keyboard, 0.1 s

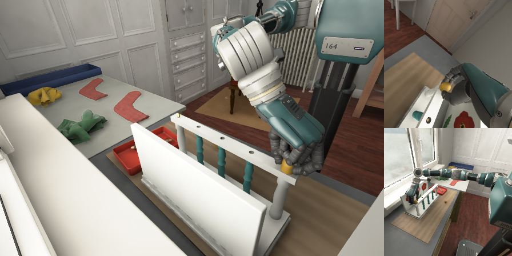R 171 278 289, 0 100 1, 76 0 -66, 19, tips 15 30 124, 24 64 125, 6 64 125, -10 40 58, -21 40 53. Base. Camera 484, -3 55 84, 100 5 0

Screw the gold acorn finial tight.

> e9 x15 little 0 1 -1
